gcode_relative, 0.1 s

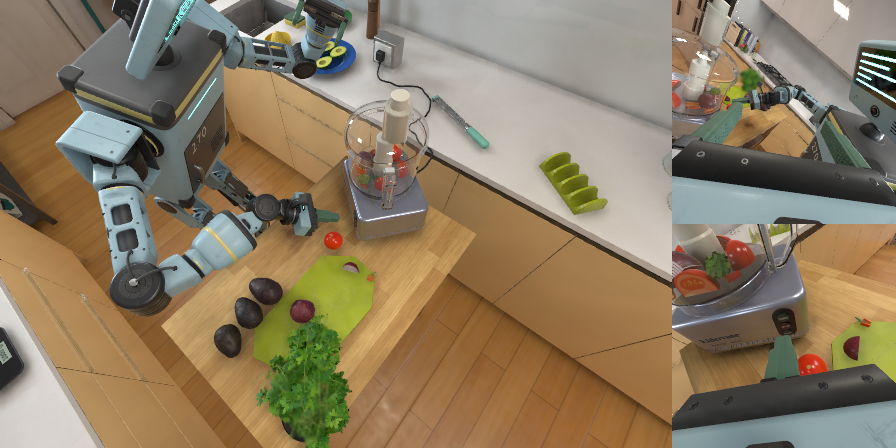R 551 -176 1003, 76 38 -53, 45 -89 0, 0. L 420 215 1299, 1 -99 -10, -91 -5 40, 110. Base. Camera 713 -628 1773, -17 48 -86, 97 25 -5

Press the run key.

T1 G91 G1 X2.7 Y1.1 Z-3.4 A0.0 B0.0 C0.0 S0.2
